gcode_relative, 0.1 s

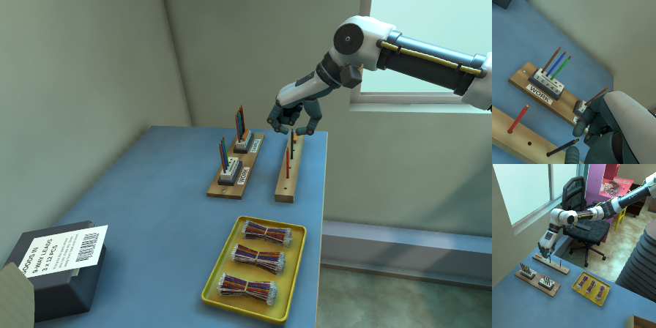R 521 -435 78, 10 3 -99, 93 34 10, 5, tips 17 33 106, 18 61 108, 6 44 75, -10 40 66, -21 40 59. Camera 259 67 415, 50 -64 -58, -82 -56 -10

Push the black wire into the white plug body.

G91 G1 X0.0 Y0.0 Z0.0 A0.2 B0.1 C0.0 S5.0
